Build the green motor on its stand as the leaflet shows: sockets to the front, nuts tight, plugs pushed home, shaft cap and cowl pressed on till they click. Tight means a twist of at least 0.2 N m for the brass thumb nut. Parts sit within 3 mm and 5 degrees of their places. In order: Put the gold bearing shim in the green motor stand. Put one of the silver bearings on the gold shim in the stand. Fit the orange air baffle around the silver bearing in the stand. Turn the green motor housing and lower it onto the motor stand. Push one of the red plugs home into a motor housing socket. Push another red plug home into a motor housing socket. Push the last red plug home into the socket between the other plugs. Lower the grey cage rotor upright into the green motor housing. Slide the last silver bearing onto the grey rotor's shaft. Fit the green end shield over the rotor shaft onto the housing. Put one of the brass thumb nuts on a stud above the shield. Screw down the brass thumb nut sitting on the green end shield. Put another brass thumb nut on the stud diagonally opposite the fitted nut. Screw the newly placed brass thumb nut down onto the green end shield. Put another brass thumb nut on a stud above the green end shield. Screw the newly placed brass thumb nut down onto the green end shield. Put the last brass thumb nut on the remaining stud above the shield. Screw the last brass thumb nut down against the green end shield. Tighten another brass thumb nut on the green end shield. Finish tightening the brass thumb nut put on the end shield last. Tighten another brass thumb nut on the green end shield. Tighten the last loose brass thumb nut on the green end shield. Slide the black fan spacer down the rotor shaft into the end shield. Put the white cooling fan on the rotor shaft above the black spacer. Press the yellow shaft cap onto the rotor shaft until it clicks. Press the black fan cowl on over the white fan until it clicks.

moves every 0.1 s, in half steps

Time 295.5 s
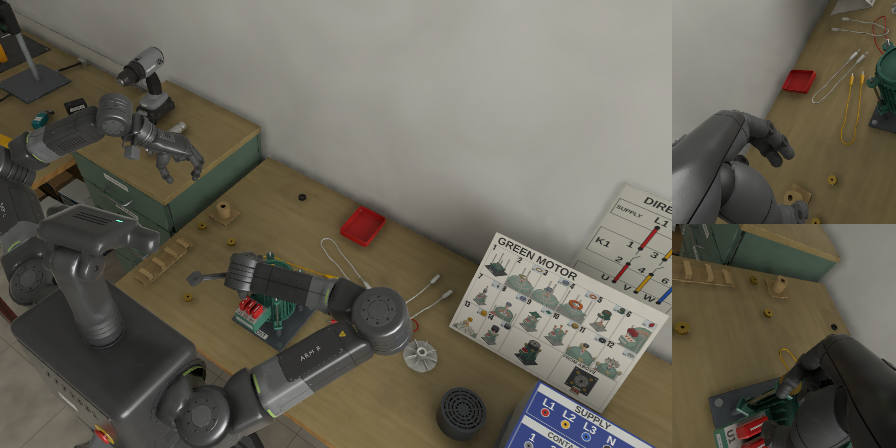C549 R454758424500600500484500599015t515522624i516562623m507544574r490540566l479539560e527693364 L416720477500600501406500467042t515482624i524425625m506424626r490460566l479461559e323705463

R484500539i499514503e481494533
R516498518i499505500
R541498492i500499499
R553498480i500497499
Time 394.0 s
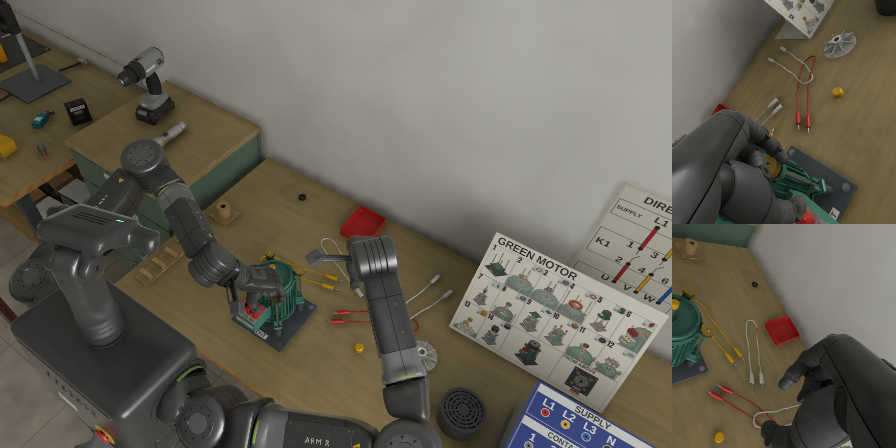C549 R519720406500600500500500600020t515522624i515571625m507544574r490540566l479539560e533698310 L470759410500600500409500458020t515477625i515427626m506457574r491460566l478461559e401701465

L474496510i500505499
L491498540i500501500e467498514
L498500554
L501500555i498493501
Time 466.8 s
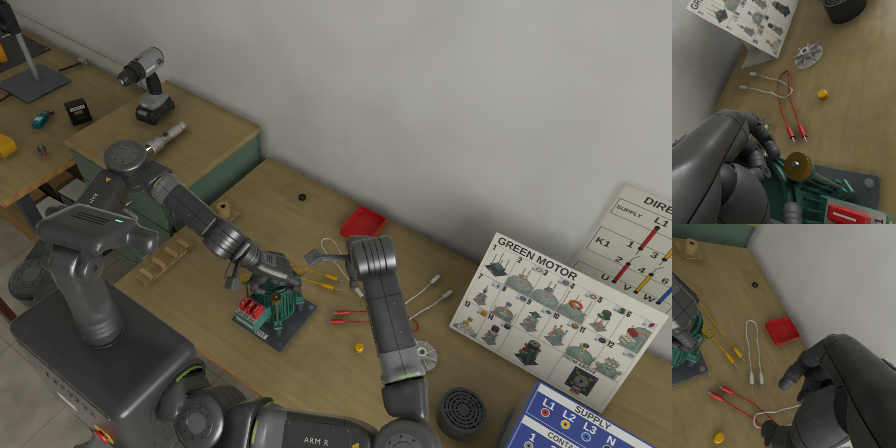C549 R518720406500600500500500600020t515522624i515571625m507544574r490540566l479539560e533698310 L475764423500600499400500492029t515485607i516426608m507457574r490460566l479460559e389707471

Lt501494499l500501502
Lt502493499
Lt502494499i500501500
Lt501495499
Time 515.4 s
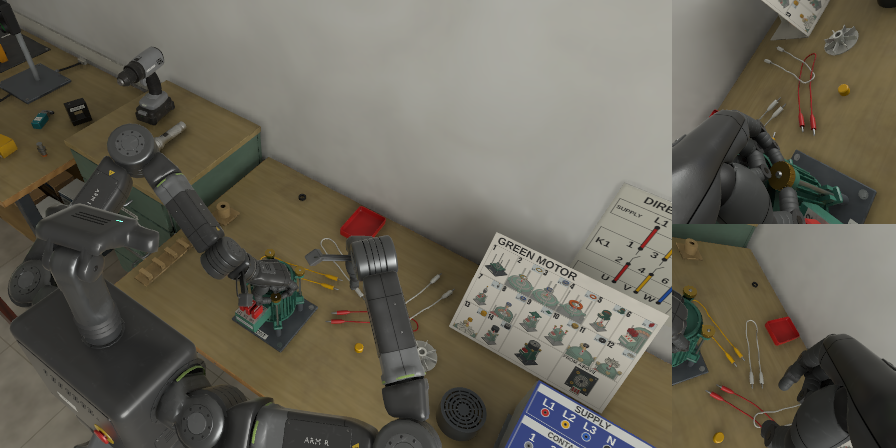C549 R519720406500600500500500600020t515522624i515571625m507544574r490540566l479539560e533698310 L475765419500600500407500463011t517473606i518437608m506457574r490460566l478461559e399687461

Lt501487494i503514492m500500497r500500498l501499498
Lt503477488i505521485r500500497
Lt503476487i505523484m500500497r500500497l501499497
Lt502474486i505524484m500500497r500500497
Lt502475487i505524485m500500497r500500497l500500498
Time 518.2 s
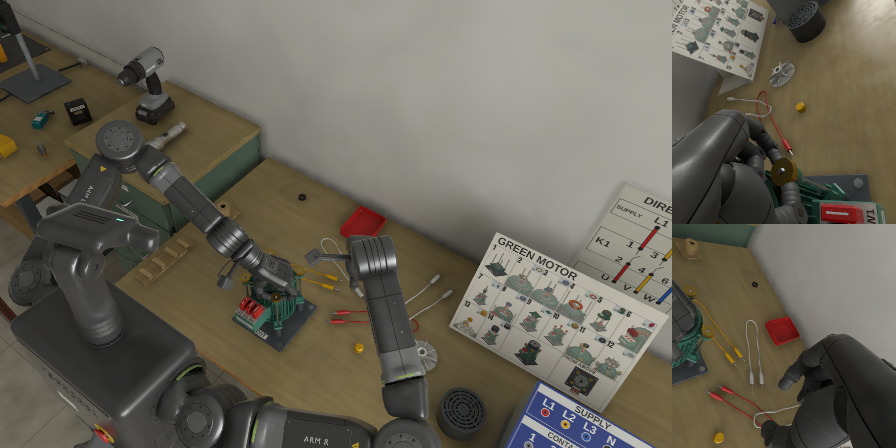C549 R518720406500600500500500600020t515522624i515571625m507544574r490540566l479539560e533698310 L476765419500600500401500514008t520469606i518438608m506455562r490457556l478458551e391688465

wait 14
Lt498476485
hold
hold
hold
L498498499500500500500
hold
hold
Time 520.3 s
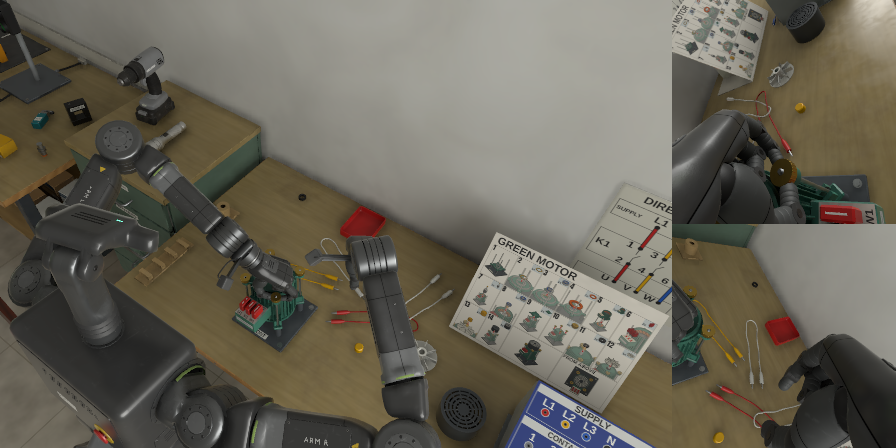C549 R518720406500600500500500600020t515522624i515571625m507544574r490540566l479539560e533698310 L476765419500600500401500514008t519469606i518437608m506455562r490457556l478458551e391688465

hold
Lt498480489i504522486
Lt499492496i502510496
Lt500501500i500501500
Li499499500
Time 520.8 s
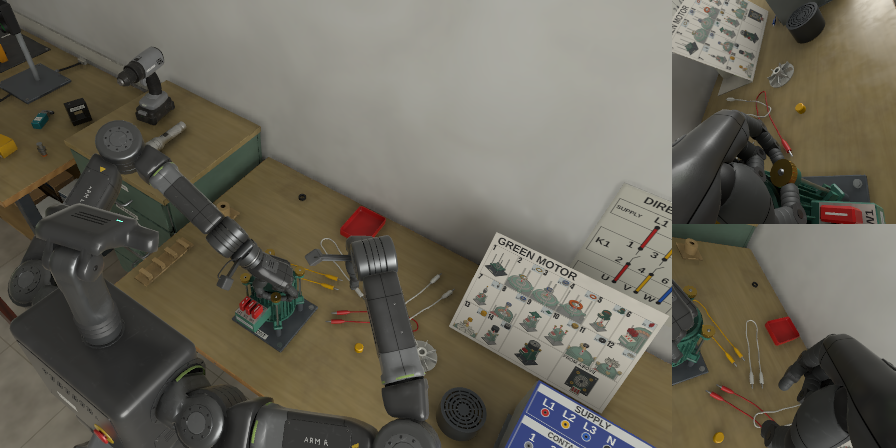C549 R518720406500600500500500600020t515522624i515571625m507544574r490540566l479539560e533698310 L476765419500600500401500514010t520471607i518436609m506455562r490457556l478458551e391688465

Lt499502499i499499499
Lt499502499i500499499
Lt499505499i500496499m500500501r500501501l500500501
Lt498508501i499492499m500501505r500502504l500502504
Lt497507500i499494500m500502507l500501503
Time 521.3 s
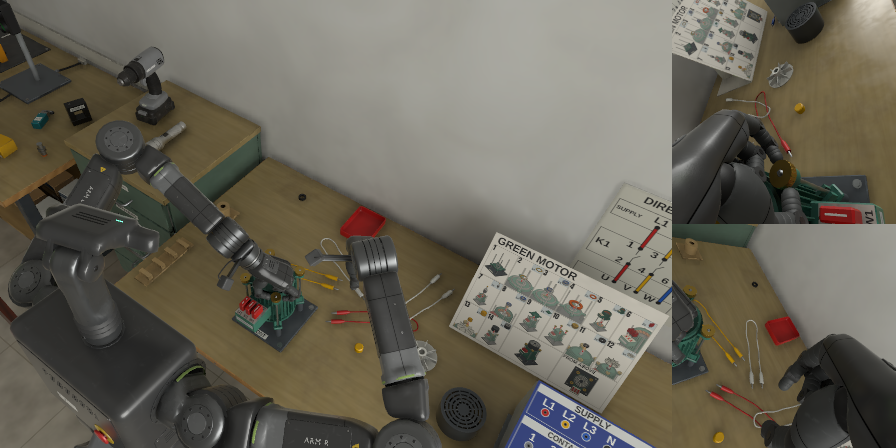C549 R519720406500600500500500600020t515522624i515571625m507544574r490540566l479539560e533698310 L476765419500600500401500514018t519476606i517431607m506455564r490458557l478459552e391688465

Lt498502500m500502507r500502506l501502505
Lm500500506r500500504l500500503
Lt500498500m500500505r500500504l500500503
Lr500500502l500500502
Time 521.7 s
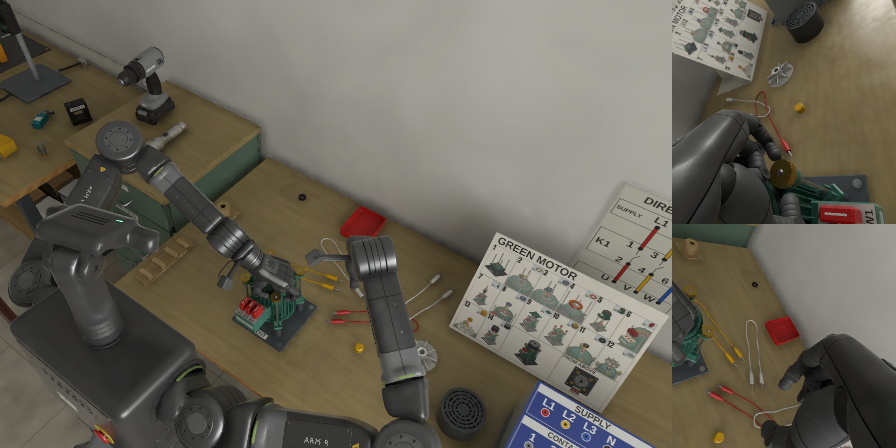C549 R518720406500600500500500600020t515522624i515571625m507544574r490540566l479539560e533698310 L476765419500600500401500514021t517478606i517428608m506456572r490459563l478460557e391688465

Lr500500502
Lr500500502
Ll501500501
Rt499498501i499504501 Lr500501501
Rt499488502i499515502
Rt500476501i500526500 Ll500501501
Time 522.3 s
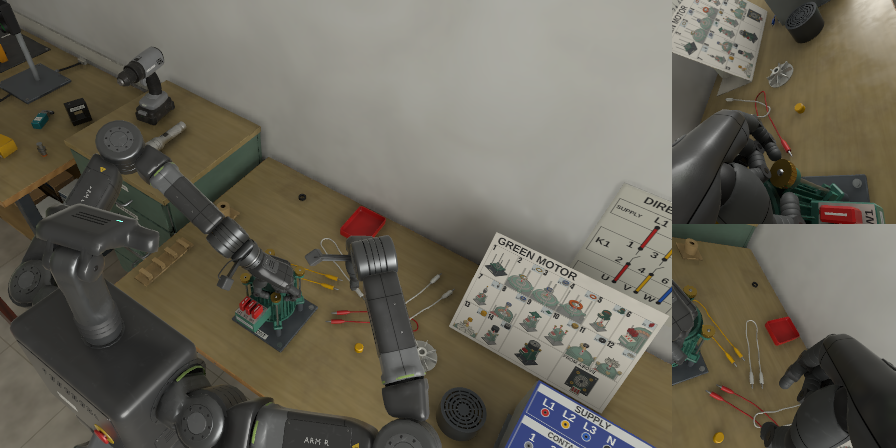C549 R518720406500600500500500600026t515519625i514577627m507544574r490540566l479539560e533698310 L476765419500600500401500514020t517478606i517428608m506457574r490460566l479460559e391688465

Rt500471498i500528497
Rt501477497i501519496
hold
Rt500495499
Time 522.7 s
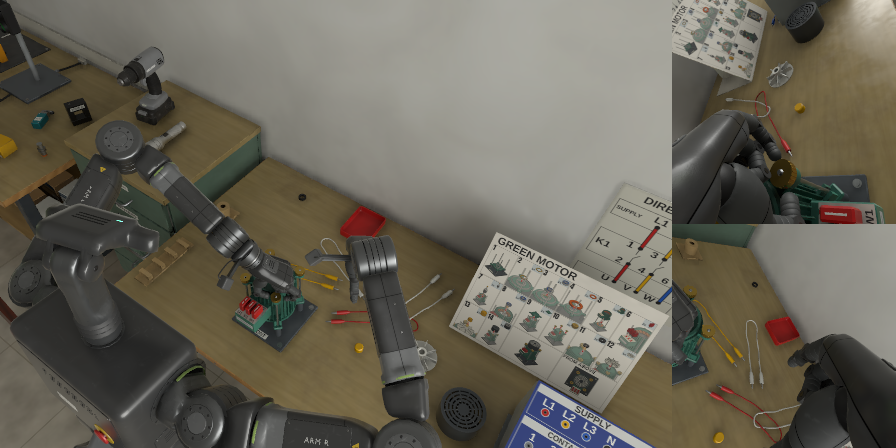C549 R518720406500600500500500600070t515489623i515604624m507544574r490540566l479539560e533698310 L476765419500600500401500514020t517478606i517428608m506457574r490460566l478461560e391688465

hold
hold
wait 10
Rt500504501i500489502 L496472498
Rt500509502i500483500 L495444498
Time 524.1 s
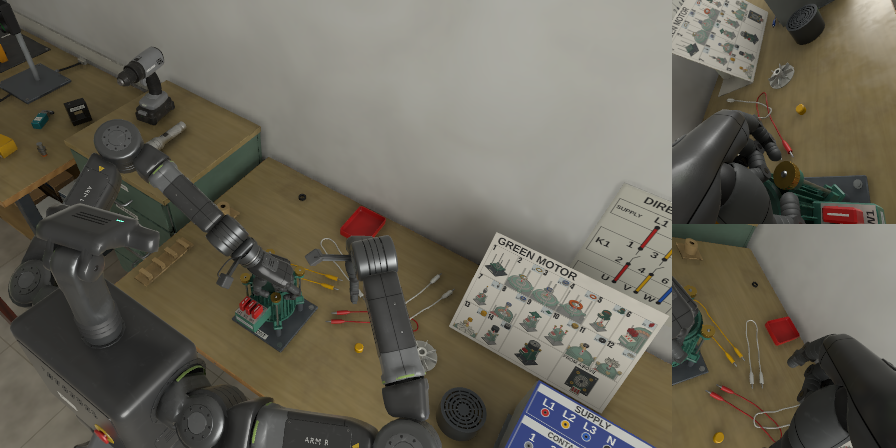C549 R519720406500600500500500600066t515490624i515599625m507544574r490540566l479539560e533698310 L476761419500600500401500514020t517478606i517428608m506457574r490460566l478461560e390687465

Rt500511501i500483495 L489420506501498498500
Rt500512500i500487488 L477412518500494500500e453454492
Rt500510495i501489484 L456420539500488500500
R493500501t500510490i501490489 L439436556500484500500
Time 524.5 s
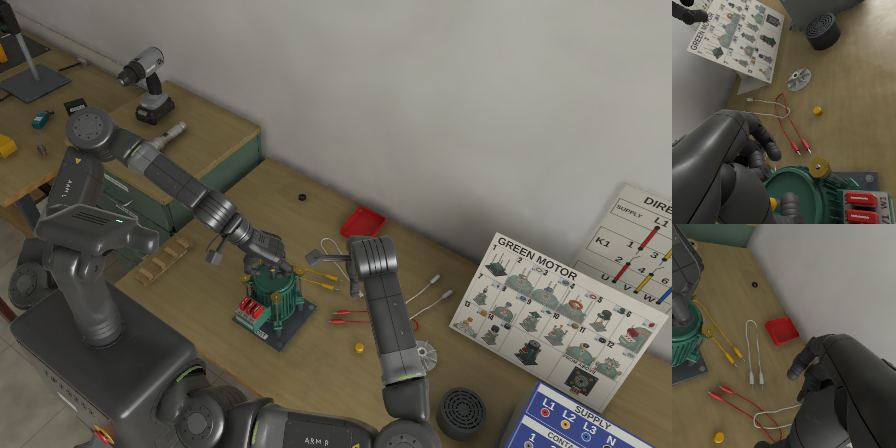C549 R519720406500600500500500600041t515505622i516579610m507544574r490540566l479539560e533698310 L470745425501600500400501508020t517478606i517428608m506457574r490460566l478461560e380679464

R473508512500496500500t500512483i501491494 L428450566500484500500
R448516523500490500500t500511486i500497499 L427456570500484500500e399498505
R424526532500486500500t501511492i500497500 L427464570499484502500
R411534537500482500500t500505501i501493498m500500499r500500499l500500499 L426466572501484503500
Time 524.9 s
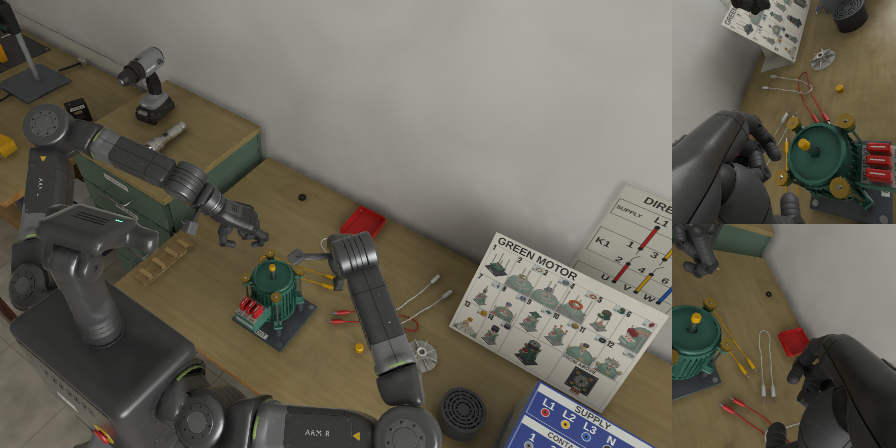C549 R507724411500600500492500600024t516519607i517573608m507544574r490540566l479539560e534697314 L454737439501600500400501496020t517478606i517428608m506457574r490460566l478461560e359679465

R406536539500482500500t500502499i500498500m499500500r501500500l501500500e502478554 L427466570502484501500
R403536540500482500500t500502498i500497499r500500499 L426466572500484500500
R403534540500482500500t501512494i501490496m500500498r500500498l500500498 L424466571500484500500e414522485
R403536540500482500500t501501499i500501500m500500501r499500500l499500500 L426466572499484502500e421522482
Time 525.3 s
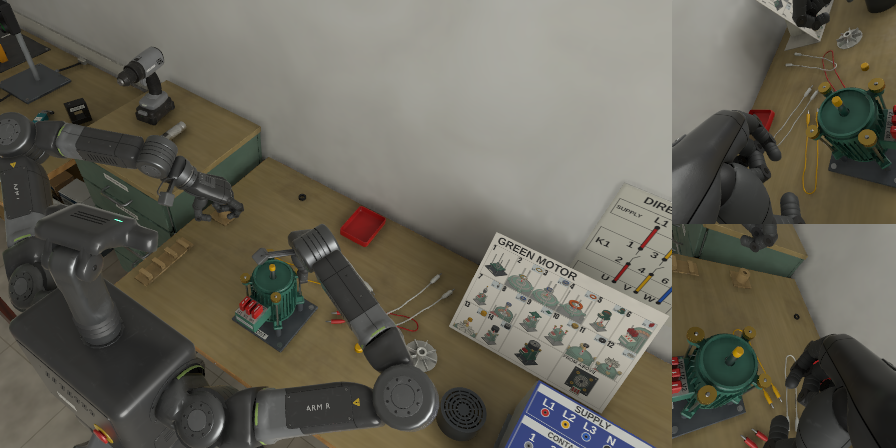C549 R487732420500600500479500598012t516526605i518564605m506544573r490540565l479539559e534692328 L439730454501600500401501484020t517478606i517428608m506457574r490460566l478461560e339684464

R404538538500482500500t500499501i499505502r500500501l500500501 L427466570501484503500e428524480
R406540539502482501500t500495502 L427468570502482501500e434530481
R408542539502480501500l501500500 L427466570502482501500e439528479
R411548537500480500500 L430468567500484500500e448524479
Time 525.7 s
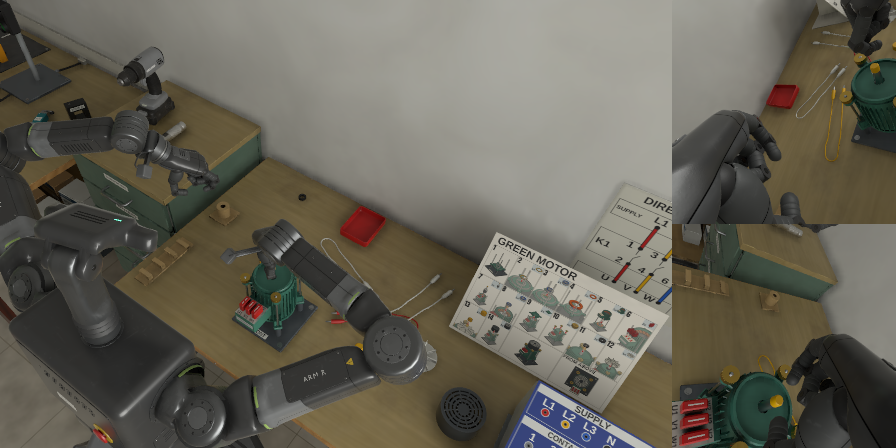C549 R467741428500600500466501594020t517522606i517572608m506544575r490540566l479539560e531689346 L423723469501600500404501472020t517478606i517428608m506457574r490460566l478461560e324690459

R420560532500482500500 L439472558499486502500e463524485
R436568526502484501500 L453476545502490501500e474516488
R466568513502490501500 L476486524
R490558502
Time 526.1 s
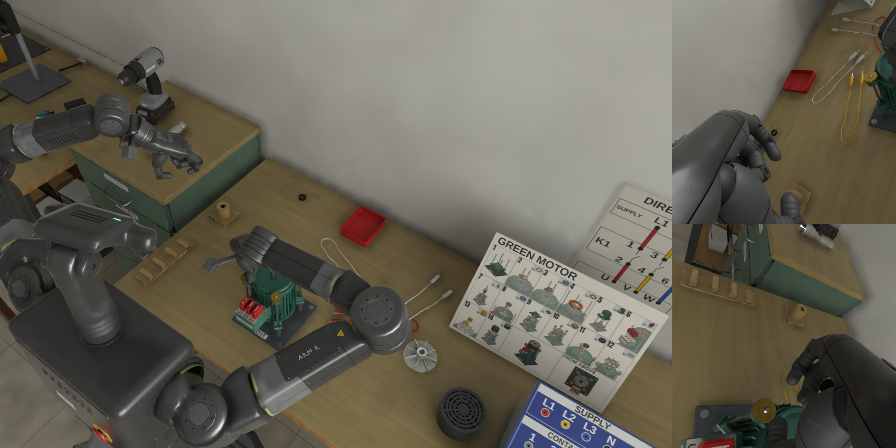C549 R456755433501600499457501590020t517522606i517572608m506544575r490540566l479539559e527693362 L415720478501600501406501467020t517478606i517428608m506457574r490460566l478461560e318693457

R502534496
hold
hold
hold
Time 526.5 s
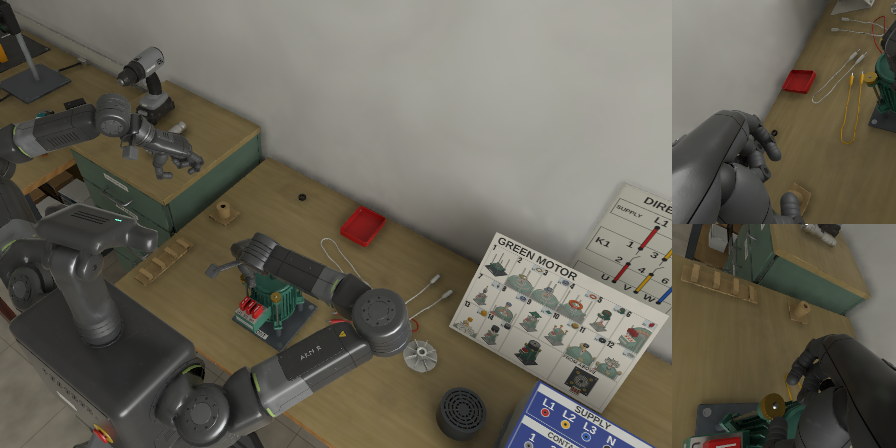C549 R456758432500600500457500590020t517522606i517572608m506544575r490540566l479539559e528695363 L415720477500600501406501467020t517478606i517428608m506457574r490460566l478461560e318693457

hold
hold
R503498497 L504498495
R504498495
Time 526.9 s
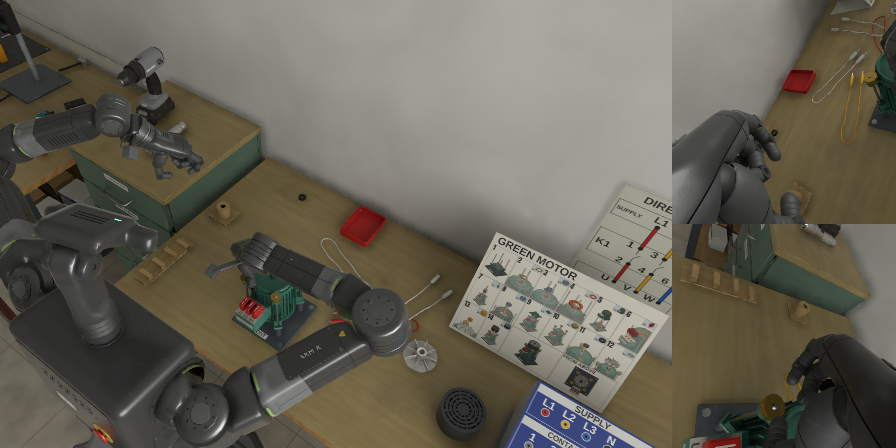C549 R456758433500600500457500590020t517522606i517572608m506544575r490540566l479539559e528695363 L415720477500600501406501467020t517478606i517428608m506457574r490460566l478461560e318693457

L504498495
hold
hold
hold
R502512496
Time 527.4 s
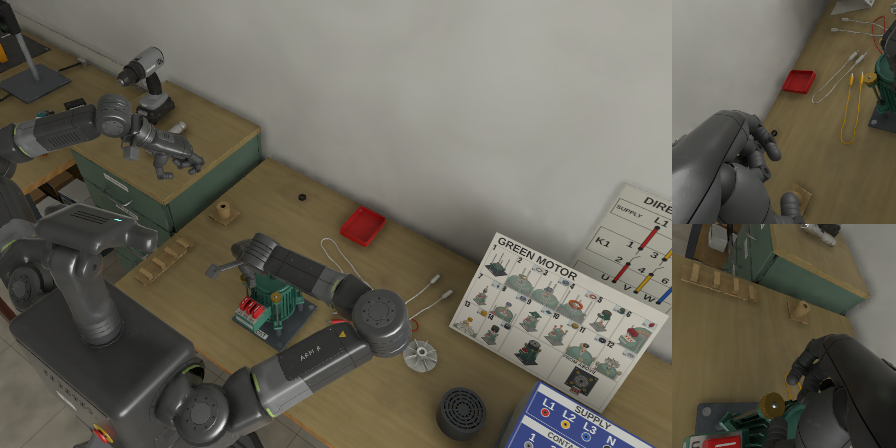C549 R456758432500600500457500590020t517522606i517572608m506544575r490540566l479539559e528696362 L416720477500600501406501467020t517478606i517428608m506457574r490460566l478461560e319693457

R503526497
R503530497499498502500
R501524498
R501514498
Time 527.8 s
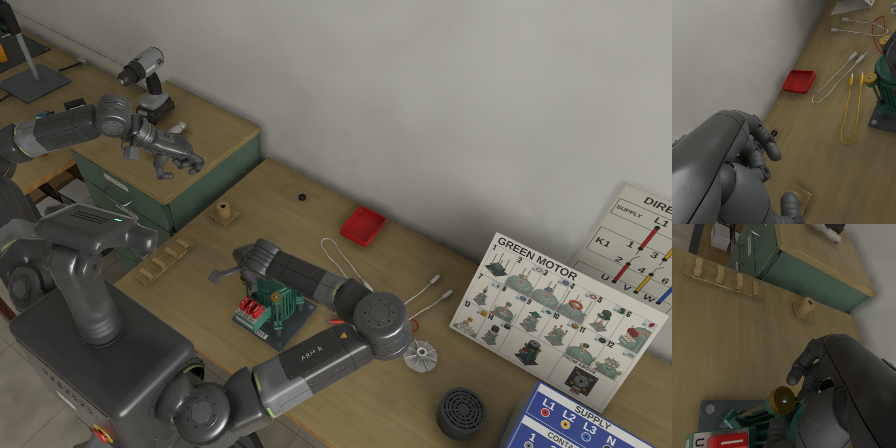C549 R456764432500600499456500590020t517522606i517572608m506544575r490540566l479539559e529699363 L416720477500600501406501467020t517478606i517428608m506457574r490460566l478461560e319693457

hold
hold
hold
Rt501505500i501495500
hold
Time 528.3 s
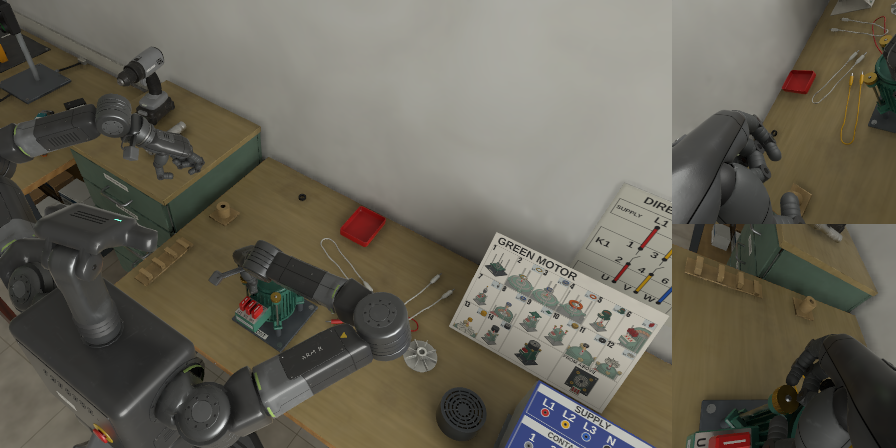C549 R456765432500600500456500590017t517524607i517569608m506544575r490540566l479539559e529700363 L416720477501600501406501467020t517478606i517428608m506457574r490460566l478461560e319693457

Ri501494500
Rt500502500i500495500
Ri500495500
Rt499497500i500494500
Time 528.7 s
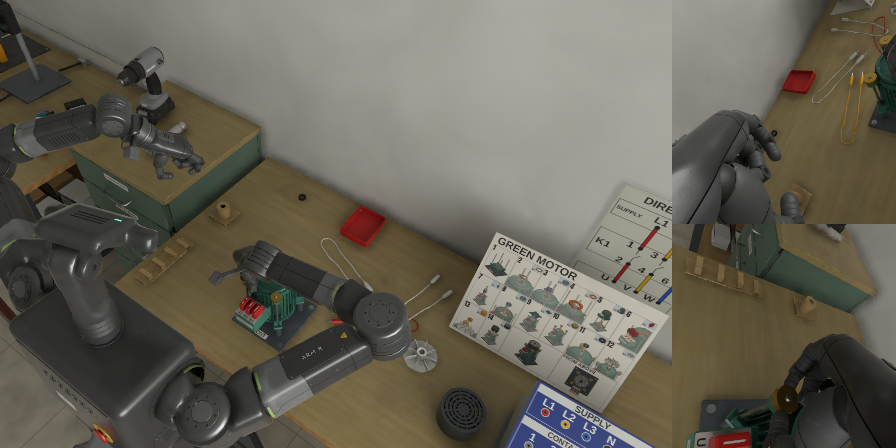C549 R456764432500600500456500590012t517527607i517564609m506544575r490540566l479539559e529700363 L416720477501600501406501467020t517478606i517428608m506457574r490460566l478461560e319693457

Rt500502498i501495497m500500499
Rt501514494i503486492m500500497r500500498l500501498
Rt503524489i505479485r500500497l500500497
R500498496t503525488i505477484m500500497
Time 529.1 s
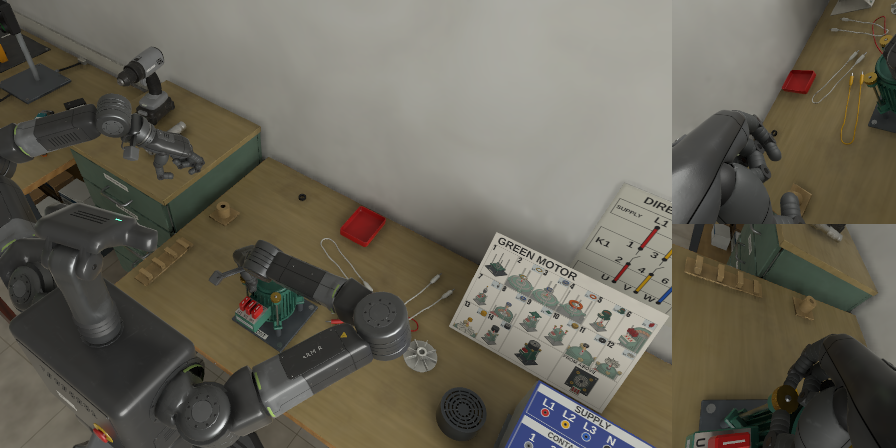C549 R456765432500600499456500590008t518529605i518562607m506544572r490540564l479539557e529700363 L416720477500600501406501467020t517478606i517428608m506457574r490460566l478461560e319693457

Rt503525487i505476484m500500497r500500497l501500498
Rm500500497r500500497l501501498
Rm500500497l501501498
Rm500500497r500500497l500500498
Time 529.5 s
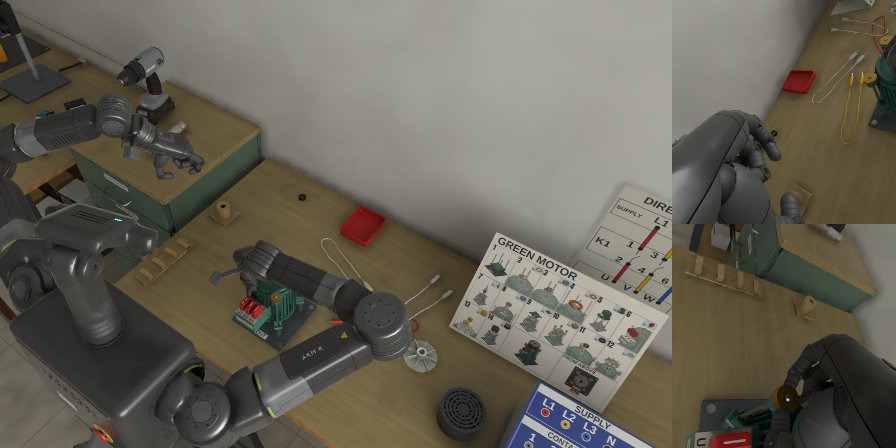C549 R456765432500600499456500590008t517530606i518562607m506544568r490540561l479540555e529700363 L416720477500600501406501467020t517478606i517428608m506457574r490460566l478461560e319693457

hold
Rt503524486i505475484m500500497r500501497l500500498
hold
R499498497502508501500m500500497l500501498
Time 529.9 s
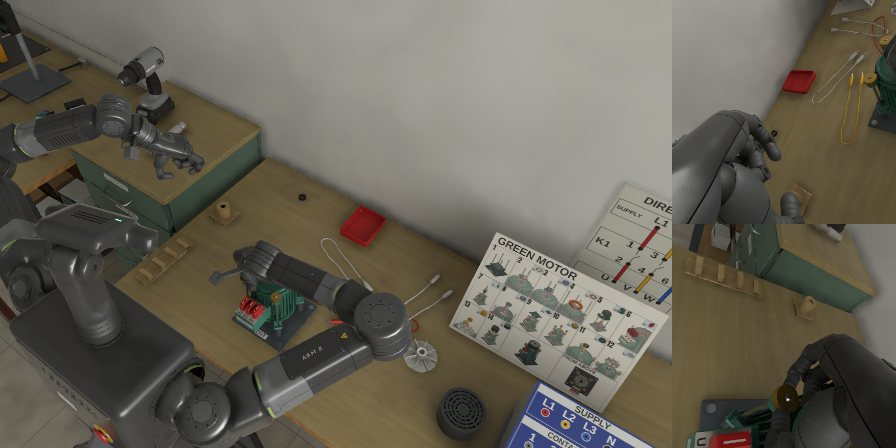C549 R457765432500600500457500590007t517531606i518562608m506544565r491541558l479540553e529700363 L416720477500600501406501467020t517478606i517428608m506457574r490460566l478461560e319693457

R501498498502520501500m500501498r499501498
R501498498500528500500
R501498498501532498500
R501498498501534498500r500502499l500501499e489492519
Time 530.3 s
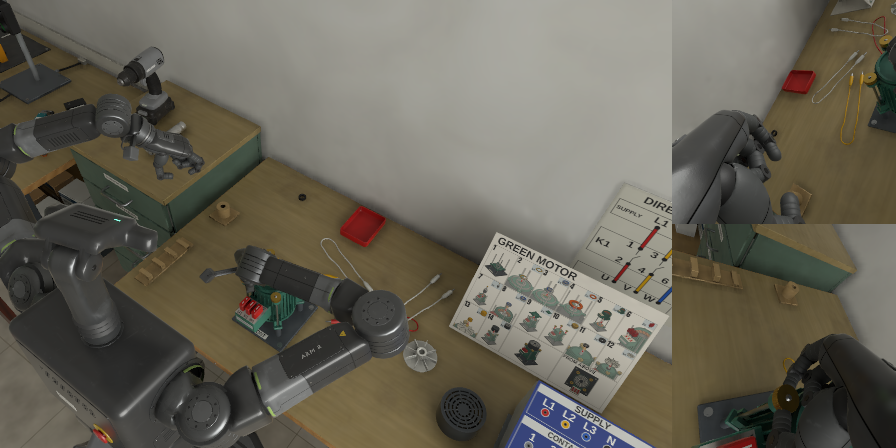C549 R456765432500600500476499597008t516531606i518562608m506545563r490542556l478541551e528700365 L416720477500600501406501467020t517478606i517428608m506457574r490460566l478461560e319693457

R501498498500534500500
R501498498500532500500
R501498498500532500500
R501498498500526500500
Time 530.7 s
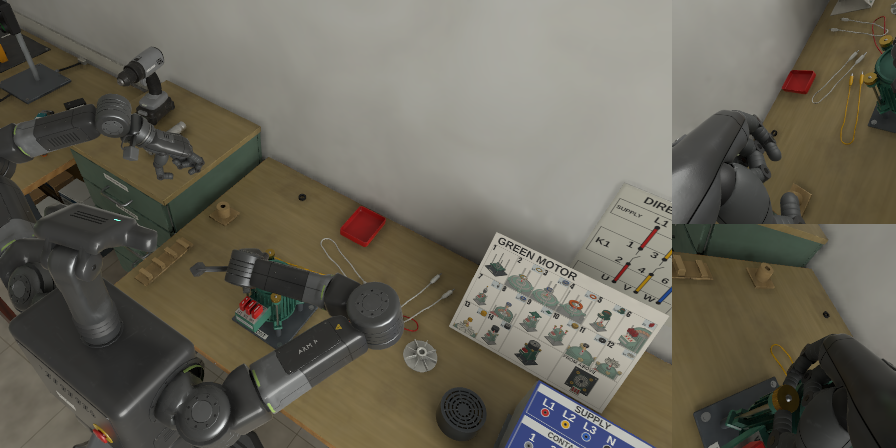C549 R456764432499600501498499600008t515531606i519562608m506545563r490543556l478542551e526699369 L416720477500600501406501467020t517478606i517428608m506457574r490460566l478461560e319693457

R500498500500514500500
hold
hold
hold
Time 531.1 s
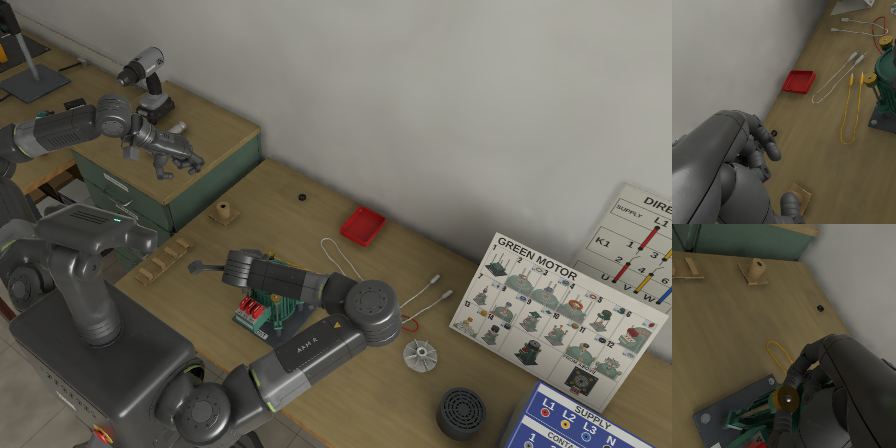C549 R456764432499600501502499600008t515531606i519562608m506545563r490543556l478542551e525699370 L416720477500600501406501467020t517478606i517428608m506457574r490460566l478461560e319693457

Rt506524485
hold
hold
R500498500498508499500
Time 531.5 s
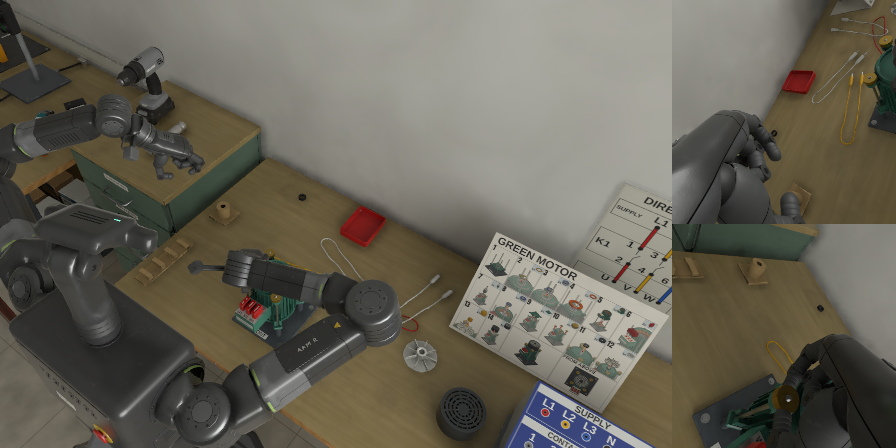C549 R457765432499600500503500600008t516531606i519562608m506545563r490543556l478542551e525699370 L416720477500600501406501467020t517478606i517428608m506457574r490460566l478461560e319693457

R501498498498520499500
R501498498500528500500e484490521
R500498500500532500500
R500498500500532500500
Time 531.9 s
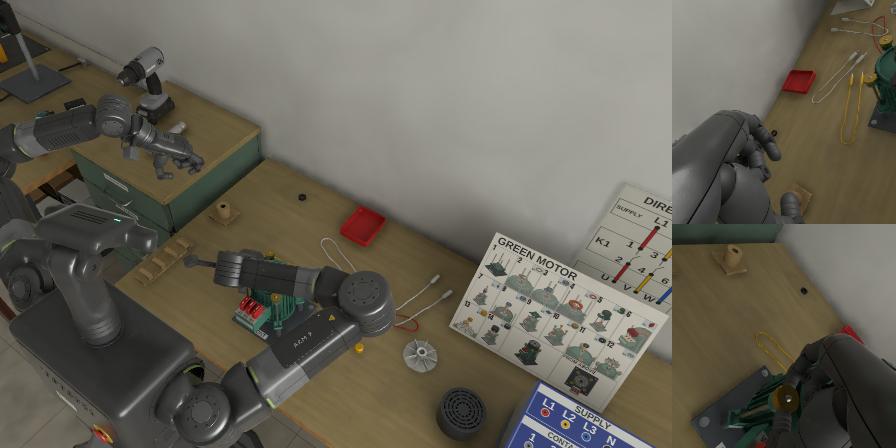C549 R456765432499600500522500597008t516531606i519562608m506545563r490543556l478542551e522698374 L416720477500600501406501467020t517478606i517428608m506457574r490460566l478461560e319693457

R500498500500530500500
R500498500501522498500
hold
R502498501498502499500
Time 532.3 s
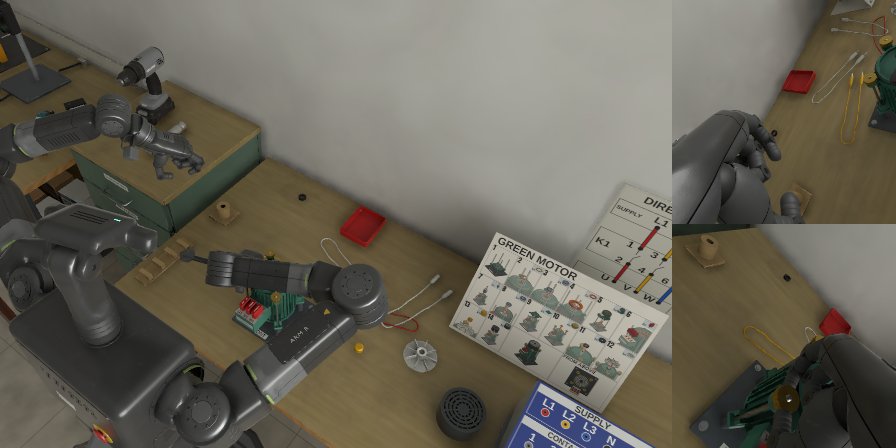C549 R456765432500600501534499594008t516531606i518563608m506545563r490543556l478542551e519698378 L416720477501600501406501467020t517478606i517428608m506457574r490460566l478461560e319693457

hold
hold
hold
hold
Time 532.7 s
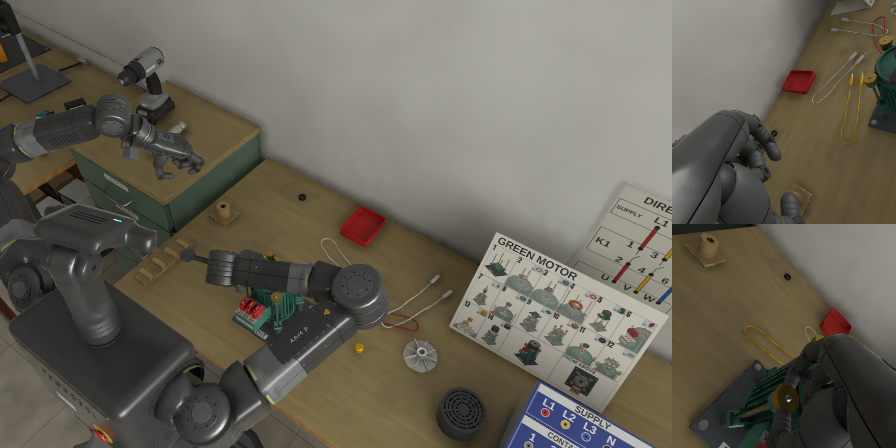C549 R456765432500600500534500594008t516531606i518562608m506545563r490543556l478542551e519698378 L416720477501600501406501467020t517478606i517428608m506457574r490460566l478461560e319693457

hold
hold
R501498498
Rt506524484i505475484
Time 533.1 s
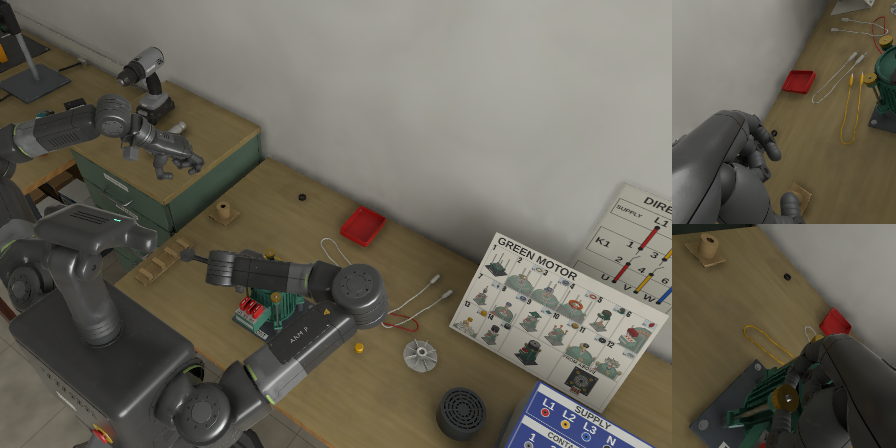C549 R457765432500600500534500594008t516531606i518563608m506545563r490543556l478542551e519698378 L416720477500600501406501467020t517478606i517428608m506457574r490460566l478461560e319693457

hold
hold
Rt503517492i503482491
Rt500504498i501495498
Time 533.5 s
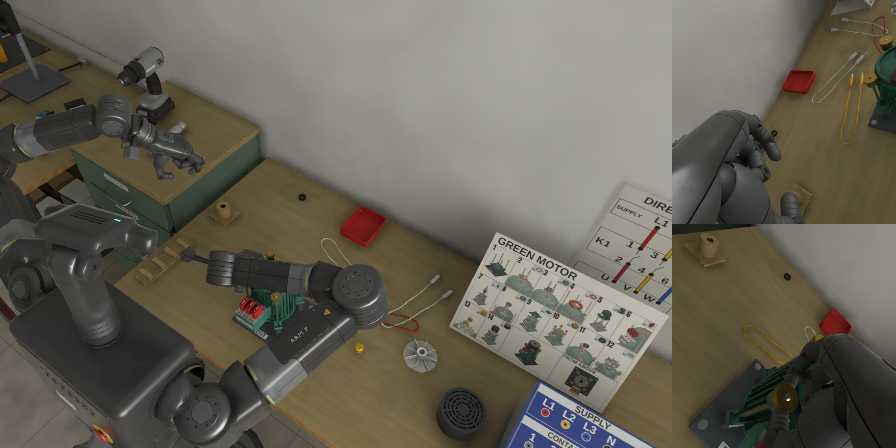C549 R457764431500600500534500594008t519531607i520563609m506545563r490543556l478542551e520698378 L416720477500600501406501467020t517478606i517428608m506457574r490460566l478461560e319693457

Rt498499500i499500500
Rt498498499i498500499
R500500500t499498500i499501499
Rt500498500i500501499
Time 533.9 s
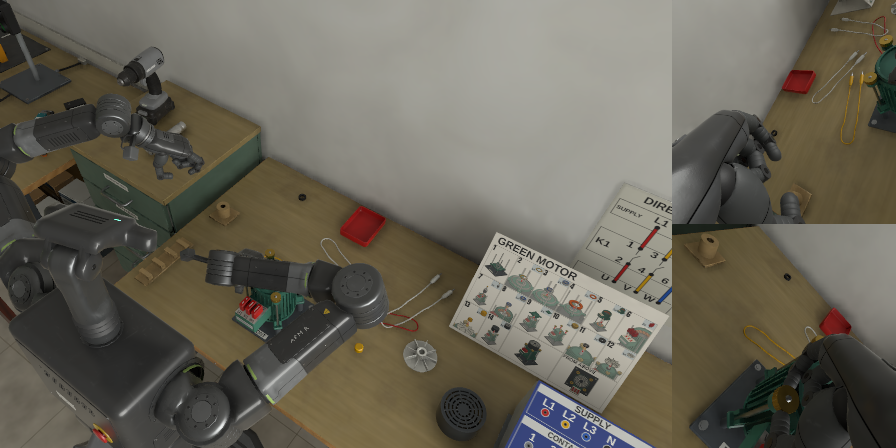C549 R456764432500600500534500594012t517528607i518565608m506545563r490543556l478542551e519698378 L415720477501600501406501467020t517478606i517428608m506457574r490460566l478461560e319693457

Rt500494500i499507499m500499503r500499502l500499501
Rt500492501i499507500m500500506r500496504l501498505
Rt500494500m500500506r500499505l500499504
Rt500499499i500501500m500500506r500499503l501498504
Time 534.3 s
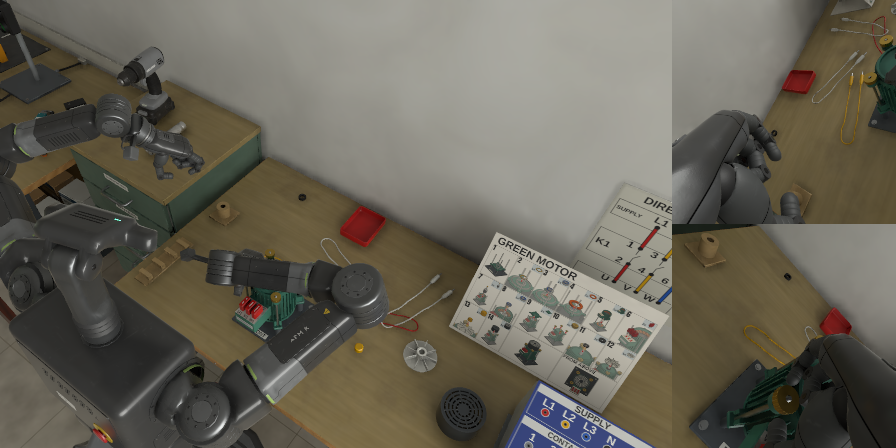C549 R456765432500600500534500594022t517521607i517572608m506544569r490541560l478540555e519698378 L416720477500600501406501467020t517478606i517428608m506457574r490460566l478461560e319693457

Rm500499505r500501505l500499504
Rm500499504l501499504
Rt500501500
Rr500500502
Rm500500501l500500501
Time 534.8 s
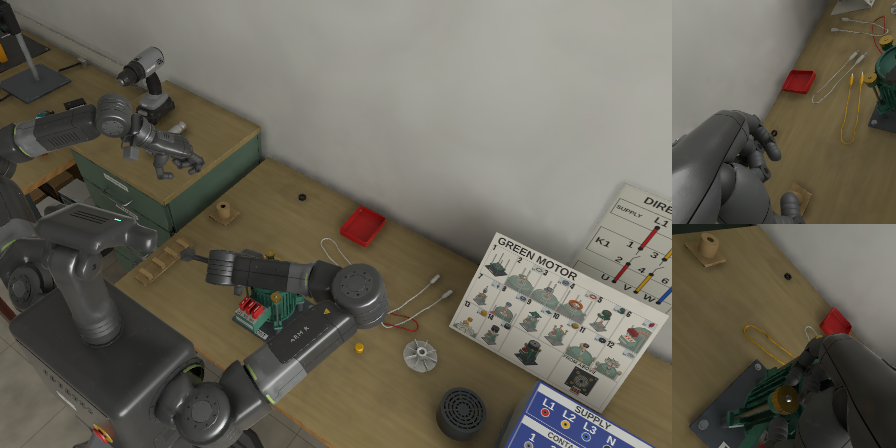C549 R457765432500600500534500594020t517522606i517571608m506543574r490541565l479539559e519698378 L416720477500600501406501467020t517478606i517428608m506457574r490460566l478461560e319693457

R501498498500492500500r500499501
R500498500500464500500r500499501
R500498500500440500500
R503498499502428501500e538506445
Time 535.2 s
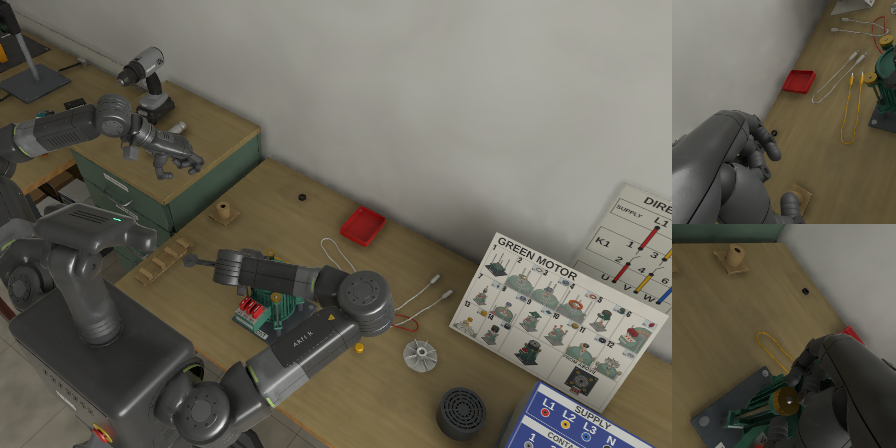C549 R456765432500600499512501599020t517522606i517571608m506543574r490540566l479539560e523699373 L415720477501600501406501467020t517478606i517428608m506457574r490460566l478461560e319693457

R503498499502426501500
R501498498500426500500
R500498500499434502500
R500498500501460503500
